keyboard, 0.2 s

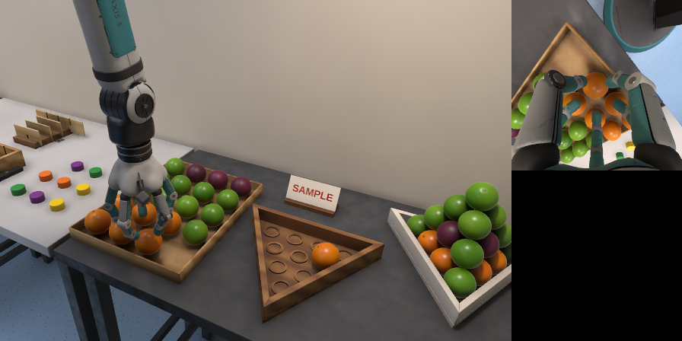R -205 472 614, 0 100 0, -83 0 56, 57, tips 0 -37 147, 34 -11 147, 21 29 146, -22 30 146, -35 -11 147. Base. Camera 1404, 2 49 87, 100 -4 0

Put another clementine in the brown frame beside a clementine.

> f12 w1 x1
